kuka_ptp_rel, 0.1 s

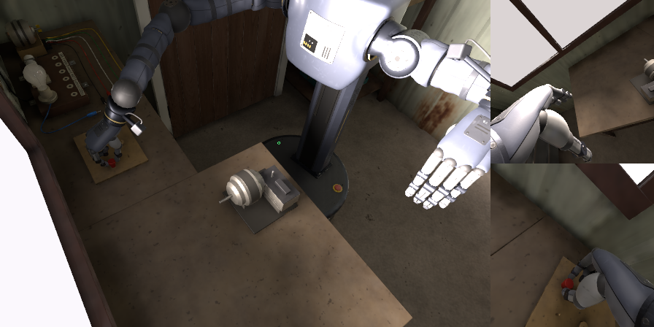R joints 82 27 -90 58 -123 57 -128, 748 -214 855, 0 0 -100, 99 -17 0, 8, tips 15 29 125, 16 60 126, 7 43 73, -10 40 65, -21 39 59. L joints 12 96 28 108 96 -91 20, 415 448 1171, 0 0 -100, -100 0 0, 96, tips 15 12 123, 21 -106 124, 4 -106 125, -13 -107 122, -28 -104 102. Torso joints 633. Base. Camera 904 433 1652, -44 -38 -81, -71 71 5

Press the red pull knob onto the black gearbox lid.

R: PTP_REL {A1 0.44, A2 0.12, A3 0.13, A4 0.24, A5 0.27, A6 0.48, A7 -0.19}
R: GRIP(0.0)
R: SET_thumb({thumb_x -0.4, thumb_y 1.8, thumb_z -0.2})
R: SET_index({index_x -0.5, index_y -1.4, index_z 0.1})
R: SET_middle({middle_x 0.0, middle_y 0.1, middle_z -1.1})
R: SET_ring({ring_x 0.0, ring_y 0.0, ring_z -1.2})
R: SET_little({little_x 0.6, little_y 0.0, little_z -1.2})
